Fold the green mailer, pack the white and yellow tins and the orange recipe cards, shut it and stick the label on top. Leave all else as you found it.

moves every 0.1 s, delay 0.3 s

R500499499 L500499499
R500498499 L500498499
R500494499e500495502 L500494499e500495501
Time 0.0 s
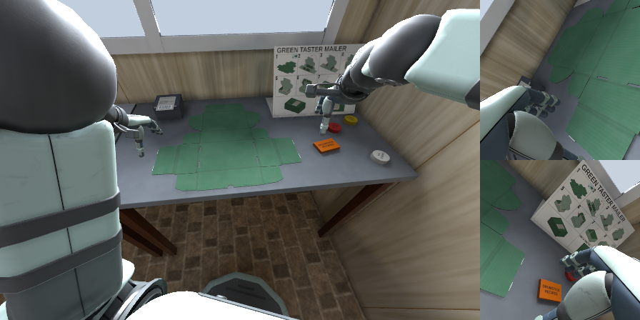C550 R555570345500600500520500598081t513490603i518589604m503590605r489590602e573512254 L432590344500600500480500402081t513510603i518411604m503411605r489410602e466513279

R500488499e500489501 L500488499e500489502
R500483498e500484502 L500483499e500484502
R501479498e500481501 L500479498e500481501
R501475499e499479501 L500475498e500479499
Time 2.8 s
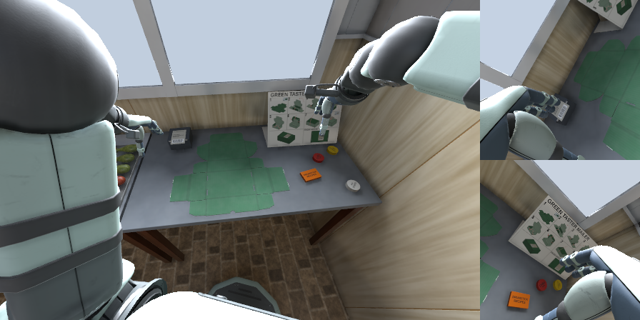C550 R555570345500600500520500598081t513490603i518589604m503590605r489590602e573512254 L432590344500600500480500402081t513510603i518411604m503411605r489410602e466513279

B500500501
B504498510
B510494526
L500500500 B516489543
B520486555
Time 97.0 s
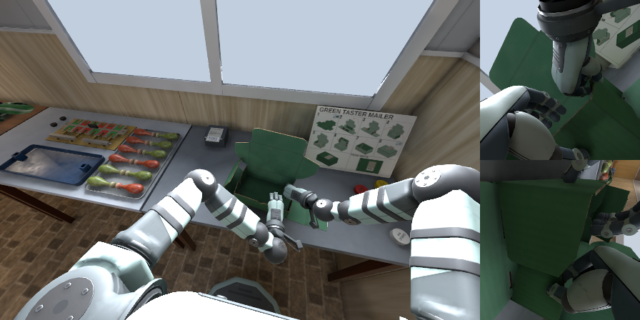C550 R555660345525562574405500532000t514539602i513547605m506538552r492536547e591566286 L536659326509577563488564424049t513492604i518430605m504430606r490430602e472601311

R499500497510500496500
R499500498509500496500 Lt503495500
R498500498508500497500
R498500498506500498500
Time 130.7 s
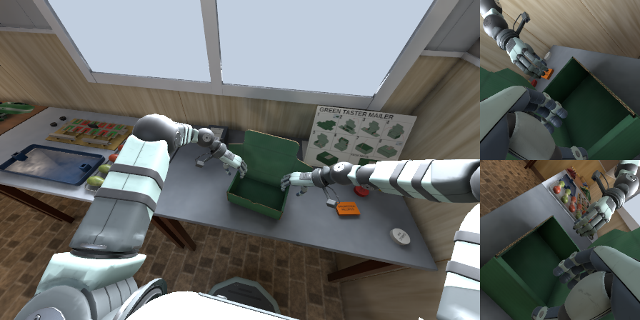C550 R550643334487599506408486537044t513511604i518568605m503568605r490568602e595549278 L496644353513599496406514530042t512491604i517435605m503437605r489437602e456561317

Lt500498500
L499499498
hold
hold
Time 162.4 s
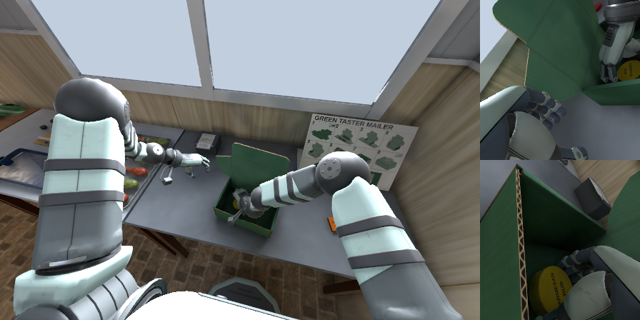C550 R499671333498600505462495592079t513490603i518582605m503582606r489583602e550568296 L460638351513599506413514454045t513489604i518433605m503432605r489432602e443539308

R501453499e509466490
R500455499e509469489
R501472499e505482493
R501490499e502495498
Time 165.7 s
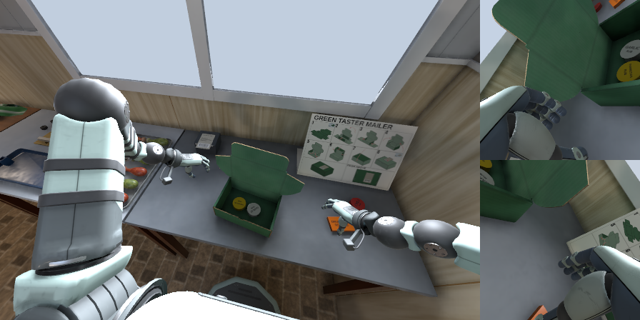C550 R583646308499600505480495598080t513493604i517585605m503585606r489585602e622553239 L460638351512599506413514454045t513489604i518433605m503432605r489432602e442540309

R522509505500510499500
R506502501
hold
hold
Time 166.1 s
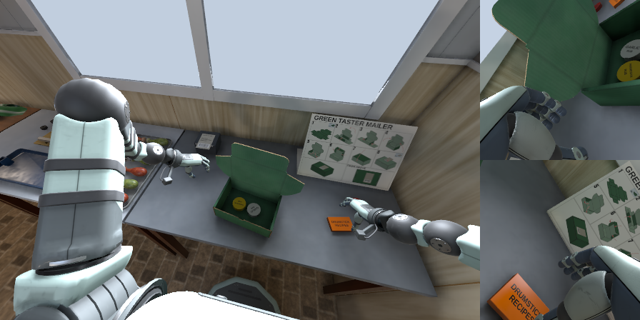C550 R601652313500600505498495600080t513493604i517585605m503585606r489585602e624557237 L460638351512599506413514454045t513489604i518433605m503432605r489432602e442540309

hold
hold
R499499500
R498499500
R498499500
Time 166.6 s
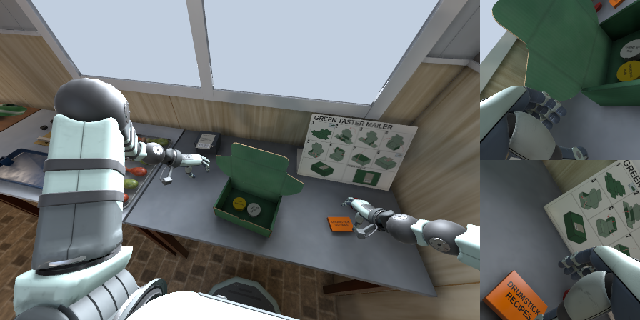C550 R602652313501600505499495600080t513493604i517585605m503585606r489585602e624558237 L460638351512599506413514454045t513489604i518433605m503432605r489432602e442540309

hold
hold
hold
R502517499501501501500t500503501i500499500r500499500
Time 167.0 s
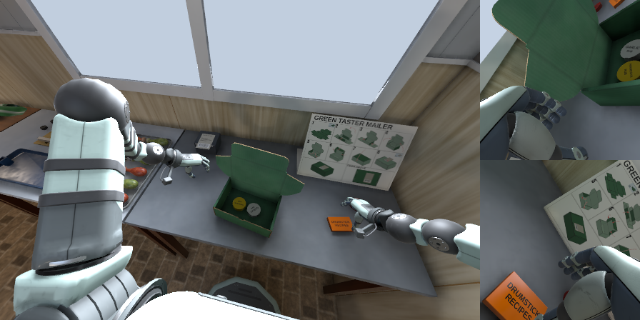C550 R601652313501600505499495600080t513493604i517585605m503585606r489585602e624557238 L460638351512599506413514454045t513489604i518433605m503432605r489432602e442540309

R503535500t500508502i500497501m500499500
R503537500500501500500t500502501i501500500m501500500
R501530500t500505501i500498501m500499500
R500525499t500508501i500495501m500497500
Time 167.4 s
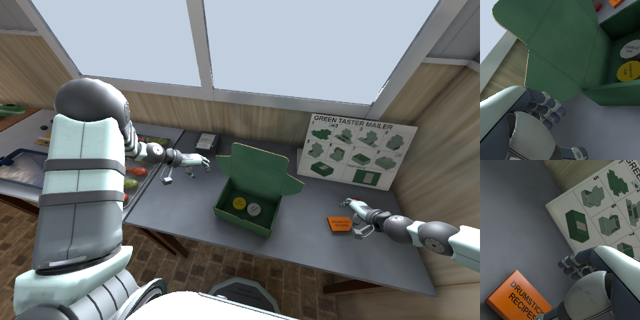C550 R602658313500600505500495600078t513494605i517584606m503585606r489585602e624559240 L460638351513599506413514454045t513489604i518433605m503432605r489432602e442540309

R500521498t500515501i500492501m500495500
R499512498t500513501
Rt500491498i500506498m500502500
Rt501489498
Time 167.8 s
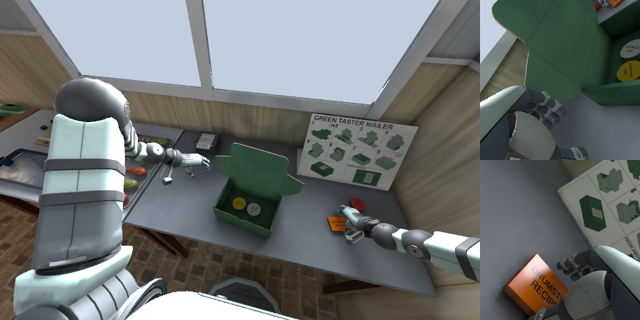C550 R602672314500600506501494600066t512502606i517579607m503582605r489585602e623568249 L460638351512599506413514454045t513489604i518433605m503432605r489432602e442540309

R501505499t502487497
Rt502493498i500501499m500498499r500499500
Rt501502499i500495500m500496500r500496500
Rt501505500i500494500m500495500
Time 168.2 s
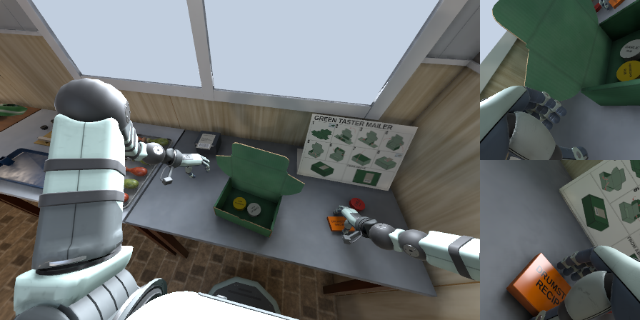C550 R603672315500600505501495600073t511498605i517583606m503583606r489585602e623568250 L460639351513599506413514454045t513489604i518433605m503432605r489432602e442540309

Rt501506500i500494500m500495500r500496500
Rt501507501i500495500m500495500r500496500
Rt501507501i500494500m500495500r500496500
Rt501507500i500494500m500495500r500496500
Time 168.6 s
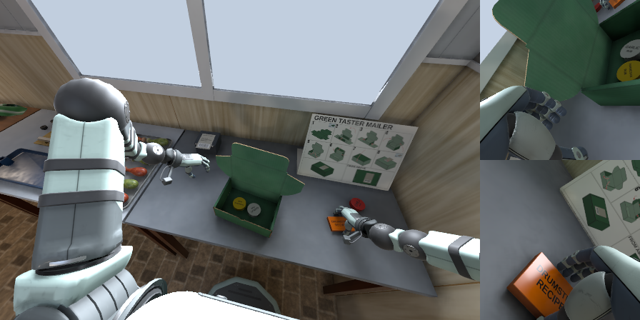C550 R603672314500600505501495600070t512497604i517579605m504580605r489581602e622568250 L460638351513599506413514454045t513489604i518433605m503432605r489432602e442540309

Ri500494500m500495500r500496500
Ri500494500m500495500r500495500
Rt501508501i500495500m500495500r500495500
Ri500495500m500495500r500495500
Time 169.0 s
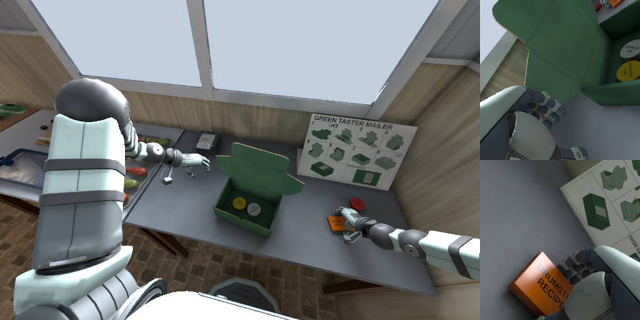C550 R603672314500600504501496600062t511498604i517572605m504573605r489577602e623568250 L460638351513599506413514454045t513489604i518433605m503432605r489432602e442540309

Ri500495500m500495500r500495500
Ri500495500m500495500r500495500
Rt501507501i501500500m500495500r500495500
Rt501503501i500501500m500495500r500495500
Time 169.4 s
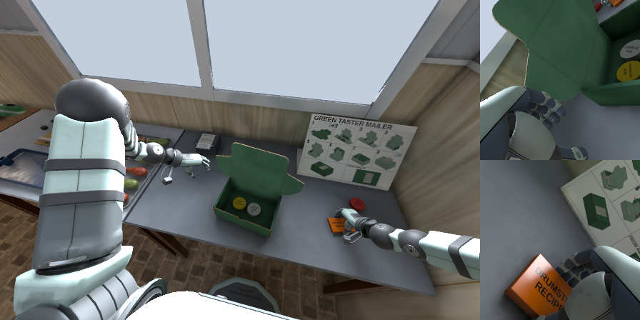C549 R603672314500600504501496600056t511498604i517566605m504568605r489571602e623568250 L460638351513599506413514454045t513489604i518433605m503432605r489432602e442540309

Rt501507501i500498500m500499500r500493500
Rt502515501i500494499m500498499r500494500
Rt502522501i500490499m500498499
R501502497m500497499r500497499
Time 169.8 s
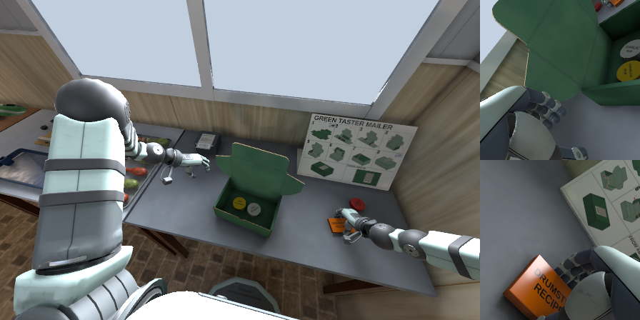C550 R603672314500600505501495600055t511497604i518565605m504563606r489565602e622568250 L460638351513599506413514454045t513489604i518433605m503432605r489432602e442540309

R501496498t502522500
R500487499t501522500m500497499
R500468500i499491498m500496499e504486481
R499456499t499520500i499490498
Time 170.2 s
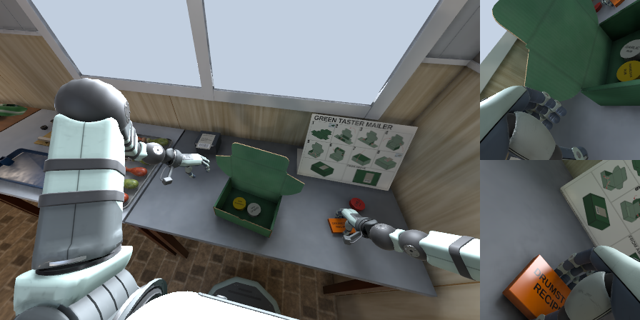C550 R603672314500600505501495600051t513499605i518563606m504564605r489563602e623568249 L460638351513599506413514454045t513489604i518433605m503432605r489432602e442540309

R498468497
R499488498
hold
Rt498520500i500490498
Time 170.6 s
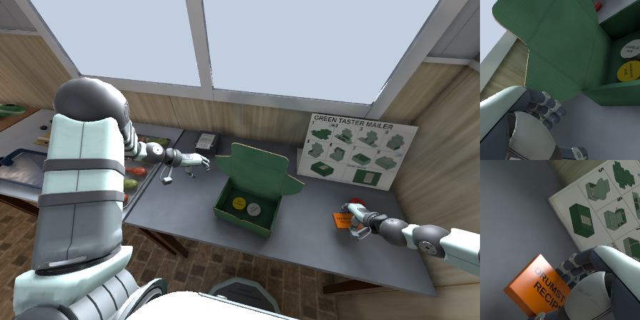C550 R602659314500600506501494600051t513500605i517564605m503564605r489563602e624562242 L460638351512599506413514454045t513489604i518433605m503432605r489432602e442539309

hold
hold
R483483494500499500500
R467469490500497500500
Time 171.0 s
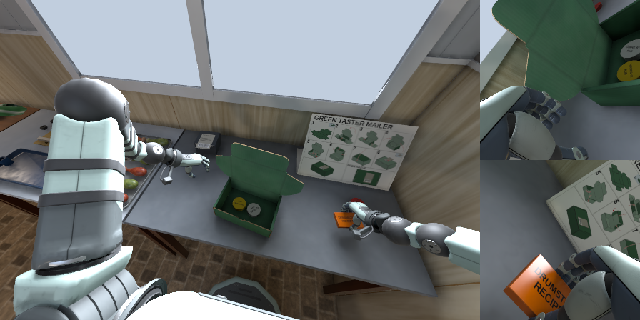C550 R603658314500600505501495600051t512500605i517563605m503564605r489564602e624561240 L460638351512599506413514454045t513489604i518433605m503432605r489432602e442540309

R458469487500496500500
R453477485500496500500
R451484486500496500500
R450488489500497500500
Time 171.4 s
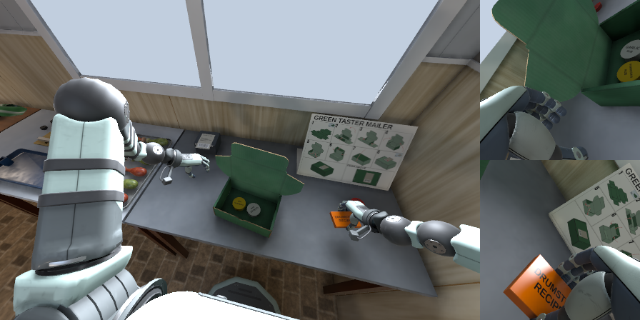C550 R593650311499600506498494600051t512500605i517563605m503564605r489564602e623557238 L460638351512599506413514454045t513489604i518433605m503432605r489432602e442539309

R449492494500498500500
R448494499500498500500
R448496506500498500500t498520499r501497499e448480560
R449498513500498500500e440484555
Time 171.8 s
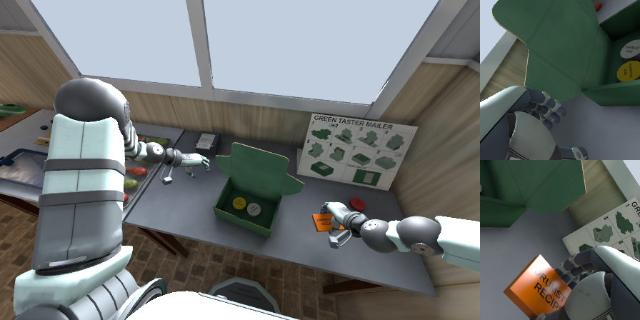C550 R569643306499600506493494600051t512500605i517563605m503564605r489564602e614546252 L460638351512599506413514454045t513489604i518433605m503432605r489432602e442540309

R450499518
R450500520501499500500
R450501521501498500500
R452501520t501519500r500497500
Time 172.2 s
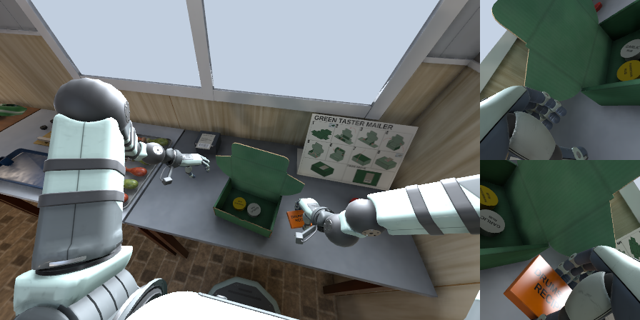C550 R547643310499600505490495599051t510500604i517563605m503564605r490564602e589538275 L460638351512599506413514454045t513489604i518433605m503432605r489432602e442539308

R452501521500499501500
R453501521
R452501522501499500500e463512510
R456501520501498500500
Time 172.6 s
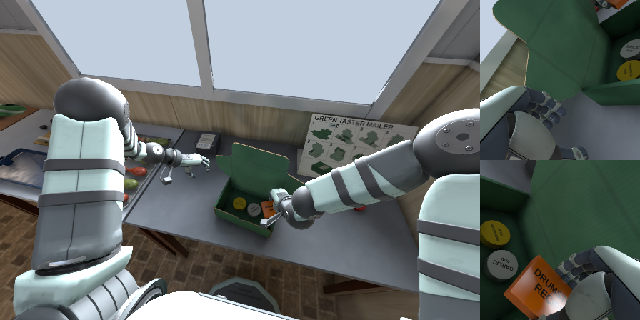C550 R528643319499600505488495599051t510500604i517563605m503564605r489565602e569537284 L460638351513599506413514454045t513489604i518433605m503432605r489432602e443539308

R474500511
R492499502
R501499499
hold
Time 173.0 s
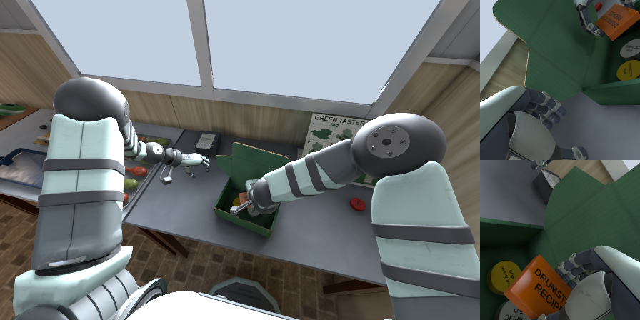C550 R508644328499600505486495599051t510500604i517563605m503564605r489565602e551542288 L460638351513599506413514454045t513489604i518433605m503432605r489432602e443539308

R501502500
R497518503500501500500
R494535505
R496542503e497542516
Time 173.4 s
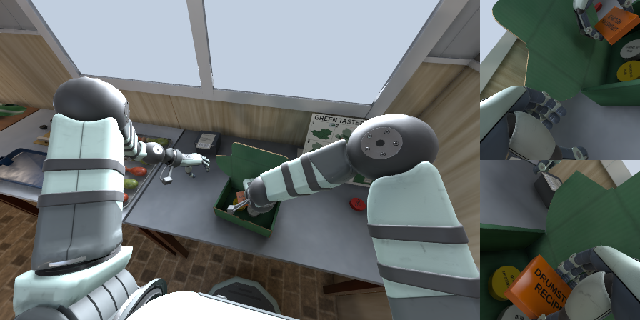C550 R507644328499600506486494599051t510500604i517563605m503564605r489565602e550542289 L460638351512599506413514454045t513489604i518433605m503432605r489432602e443539308

R499540500500500500500t502519500e504543514
R502532499e502533509
R502521498e502522505
R500510498e504514503
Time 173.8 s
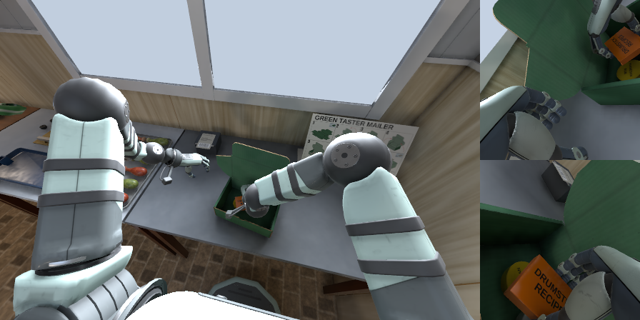C550 R506659330499600505487495599051t510500604i517563605m503564605r489565602e548554293 L460638351513599506413514454045t513489604i518433605m503432605r489432602e443539308

hold
hold
hold
Rt500515501i500493499m500497500
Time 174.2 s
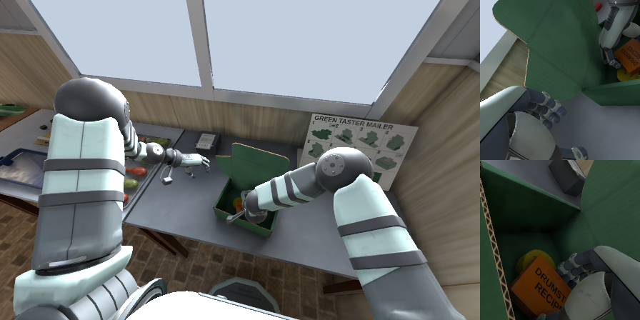C550 R506667330499600505487495599051t511500604i517563605m503564605r489564602e549565296 L460638351513599506413514454045t513489604i518433605m503432605r489432602e443540309

Rt500505501i500498500m500499500r500499500
Rt500499500i500501500m500501500r500501500
hold
Ri500501500m500501500r500501500
Rt500499500i500501500m500501500r500501500
R501499499t500497500i500503500m500503500r500503500
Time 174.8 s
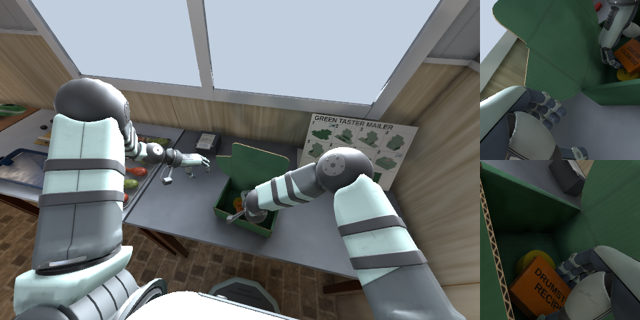C550 R506667330499600505487495599055t511498604i517565605m503565605r489565602e549565296 L460639351513599506413514454045t513489604i518433605m503432605r489432602e443540309

Rt501494500i500508500m500509500r500509500
Rt501493499i500515500m500515500r500515500
Ri500516500m500515500r500515500
hold
Rt501500500
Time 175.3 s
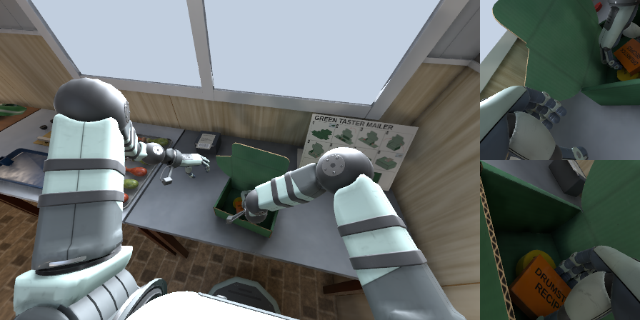C550 R506667330499600505487495599065t511493604i517570606m503571606r489571603e549565296 L460638351513599506413514454045t513489604i518433605m503432605r489432602e443539308

Rt501502501
hold
Rt500503501
Rt500503501
Rt500503501
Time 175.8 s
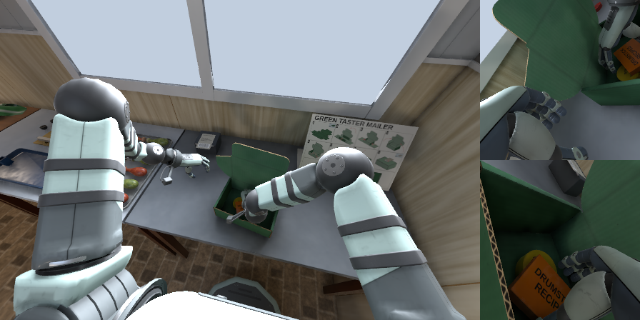C550 R506667330499600505487495599080t513491604i517584605m503583605r489583603e549565296 L460638351513599506413514454045t513489604i518433605m503432605r489432602e443539308

R501497499
R501495499
R500488499
R500480498
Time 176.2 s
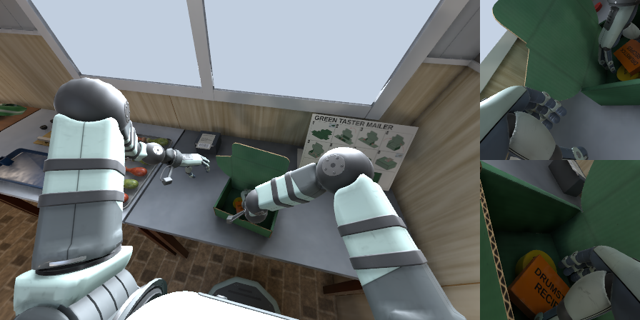C550 R506667330499600505487495599077t513494605i517584605m503583605r489583603e549565296 L460638351513599506413514454045t513489604i518433605m503432605r489432602e443539308

R501471498
R501465499
R500461499
R500463499
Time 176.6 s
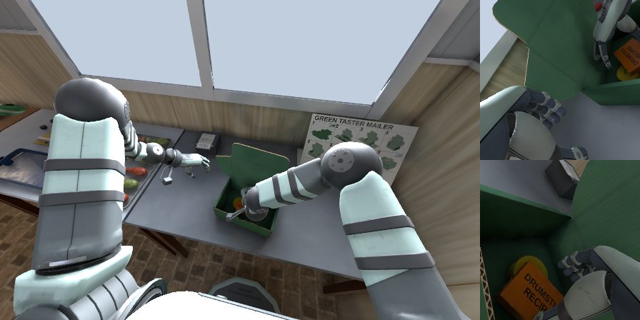C550 R506659330499600505487495599076t513495605i517584605m503583605r489583603e551558294 L460638351513599506413514454045t513489604i518433605m503432605r489432602e443539308

R501477499
R501492499
hold
hold
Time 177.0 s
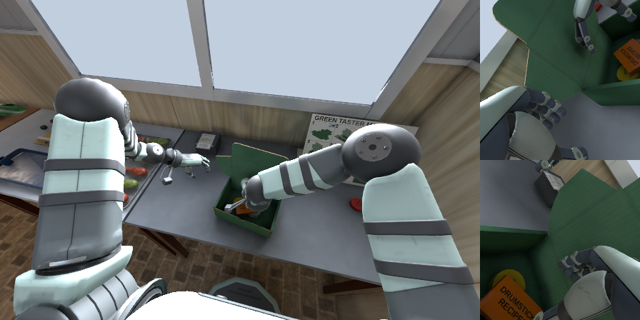C550 R506645330499600506487494599076t513495605i517584605m503583605r489583603e553548291 L460638351513599506413514454045t513489604i518433605m503432605r489432602e443540309

hold
hold
R502500498
hold
hold
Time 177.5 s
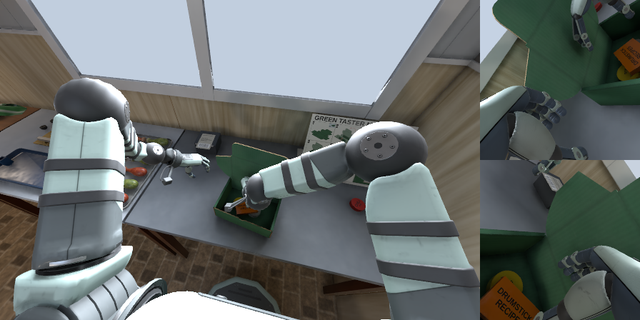C550 R506645330499600505487495599076t513495605i517584605m503583605r489583603e553547291 L460639351513599506413514454045t513489604i518433605m503432605r489432602e443540308

hold
B498503497
B493513490
B486527480
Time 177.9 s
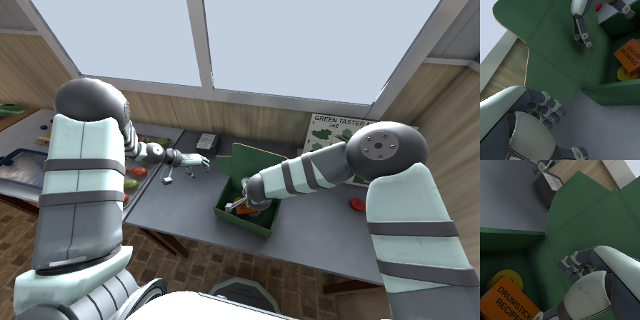C550 R506645330499600505487495599076t513495605i517584605m503583605r489583603e553547291 L460638351513599506413514454045t513489604i518433605m503432605r489432602e443540309

B480539471
B476547465
R496499498 B474550463
B475547465
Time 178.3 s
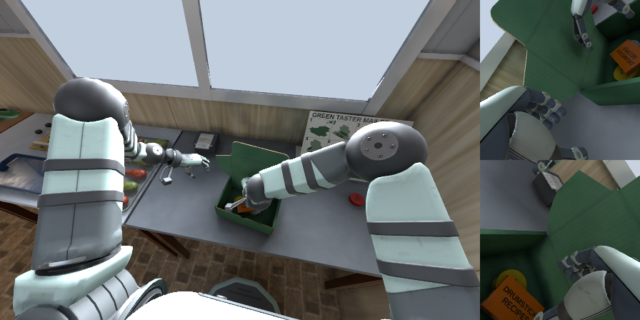C550 R505645329499600505487495599076t513495605i517584605m503583605r489583603e552547291 L459638350512599506412513454045t513489604i518433605m503432605r489432602e441539308

B480539471
B485529478
B493515488
hold
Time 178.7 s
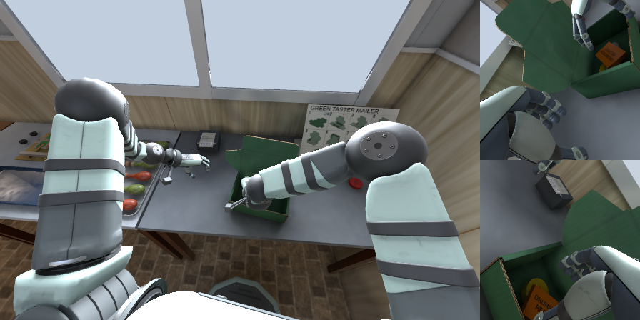C549 R507645330500600505487495599076t513495605i517584605m503583605r489583603e556547293 L461638351513599507413515454045t513489604i518433605m503432605r489432602e446540310

hold
hold
hold
hold
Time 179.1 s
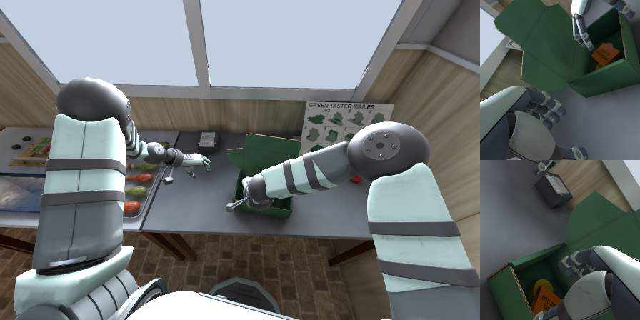C550 R507645330499600505487495599076t513495605i517584605m503583605r489583603e555547291 L461639351513599506413514454045t513489604i518433605m503432605r489432602e444540309

hold
hold
hold
hold
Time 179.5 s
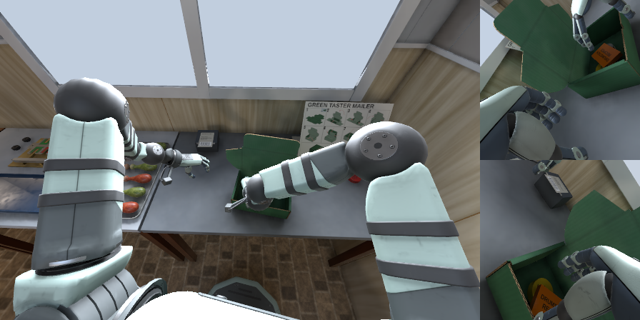C550 R506645330499600505487495599076t513495605i517584605m503583605r489583603e553547291 L460638351513599506413514454045t513489604i518433605m503432605r489432602e443540309

R502499499500499500500t500499500r500501500 L504498498501500499500r500499500
R509499498500494500500t500502500i500497500m500497500r500497500 L517490493503499493500t500504500i500496500m500496500r500496500
R519500497500488500500t500506500i500493500m500493500r500494500 L533482488506497488500t500507500i500492500m500493500r500492500
R524499497500486500500t500510500i500490500m500490500r500490500 L543479486507497485500t500510500i500490500m500490500r500490500
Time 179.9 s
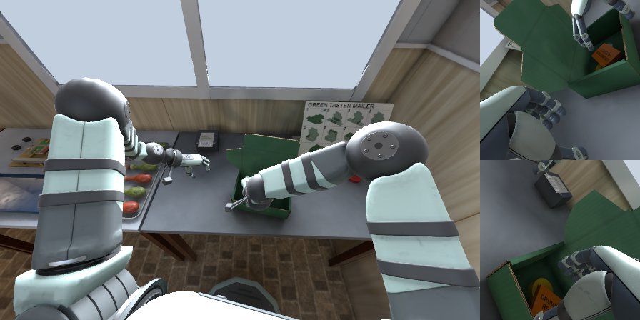C550 R506645330499600505486495599076t513495605i517584605m503583605r489583603e553547291 L460638351513599506413514454045t513489604i518433605m503432605r489432602e442539308

R525499498500485500500t500509500i500489500m500489500r500489500 L545479485507497485500t500511500i500489500m500489500r500489500
R523500498500485501500i500496500m500495500r500496500 L543479486507497484500t500509500i500491500m500491500r500491500
R521500497500485501500t500503499i500496500m500496500r500496500 L541480487507497484500i500495500
R521500498500485500500t500496500i500499500m500499500 L540481487507497484500e488509504
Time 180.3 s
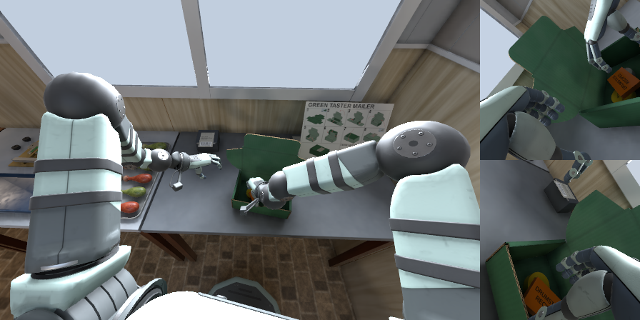C550 R515645330499600505467495594058t513504606i517574606m503574605r489574603e568545289 L478630346532593517420537452064t513499604i518422605m503422605r489422602e442536307

R522500498500485500500t500503500i500495500m500496500 L541480486508497484500e479514505
R522499497500486500500t500500499i500499500m500499500 L541480486508497485500e480521508
R523499497500486500500t500501499 L542480487507497485500e482529510
R523500498500485500500t500501500 L542480492507497484500e490534514
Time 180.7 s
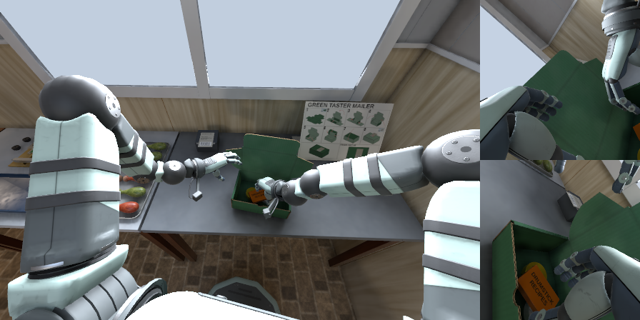C550 R523645329497600505449494586054t513504605i517571606m503571606r489571603e579546285 L494622342550582527432557454075t513504604i518417605m503417605r489416602e439538307

R522500499500485500500t500502500i500499500 L540479500507497485500e501533514
R522500499500485500500t500509500i500495500m500498500 L536479515505498489500e511518509
R523500498500485500500t500502500i500501500m500501500 L529481528504499492500e518503505
R522499497500485500500i500502500m500501500 L521483538e518494501
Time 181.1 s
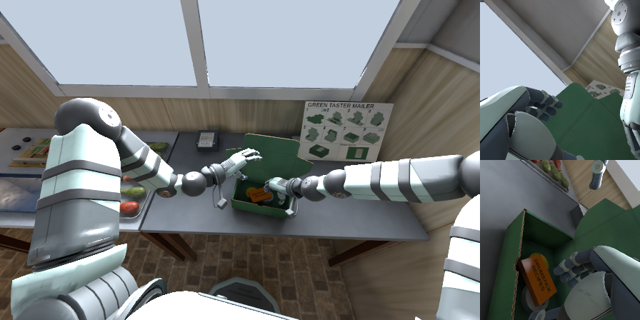C550 R533645329496600504431494572051t513506605i517570606m503570606r489570603e591547280 L513613338566565538449575458075t513504604i518417605m503417605r489416602e432549312

R522499498499486500500m500501500 L514488543
R522499498499486500500 L509498541
R519499498500487500500 L506509534
R512500499500492500500 L503509520
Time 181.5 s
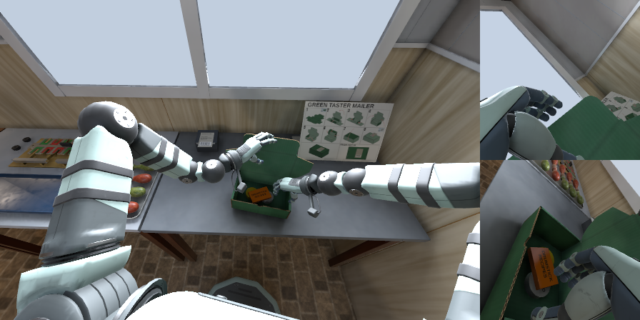C550 R543645328495600503417494555048t513509605i517569606m503570605r489570603e597548276 L524605352571557542458582461075t513504604i518417605m503417605r489416602e437552314

hold
hold
hold
hold
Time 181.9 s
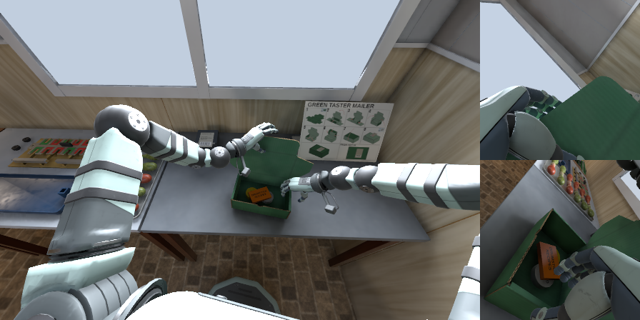C550 R550645328495600502409494541049t513509605i517570606m503570605r489570603e600549274 L527608365571557542457582461075t513504604i518417605m503417605r489416602e442555315

hold
R499500500
R498500500
L500499499500500499500
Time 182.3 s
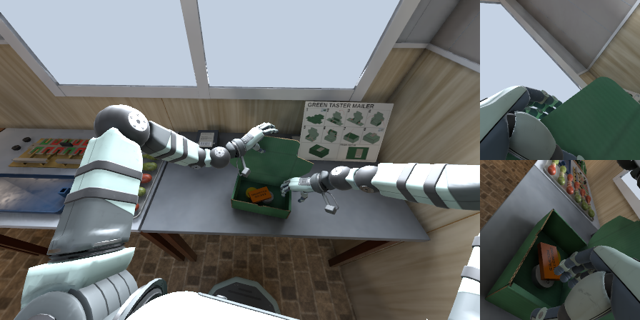C550 R550645328495600502409494541049t513509605i517570606m503570605r489570603e600549274 L527608365571557542457582461075t513504604i518417605m503417605r489416602e442555315

hold
hold
R499508499500499499500
R499520499
